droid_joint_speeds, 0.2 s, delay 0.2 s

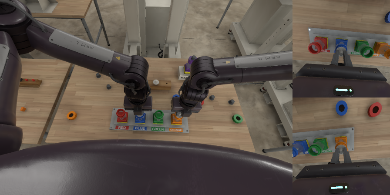R joints 96 41 -118 124 -67 -10 -10, 348 -148 119, 0 0 -100, 0 -100 0, 13. L joints 97 18 -117 116 -65 -5 5, 347 43 121, 0 0 -100, 0 -100 0, 14. Torso joints 932. Base. Head 2 62. Camera 120 2 694, 47 2 -88, 4 -100 0

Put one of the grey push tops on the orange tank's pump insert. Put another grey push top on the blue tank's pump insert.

[0.01, 0.00, 0.01, 0.01, -0.01, 0.01, 0.01, 0.74, 0.00, 0.00, 0.01, 0.01, -0.01, 0.00, 0.01, 0.74, 0.000, 0.000, 0.000, 0.00, 0.00, 0.00]
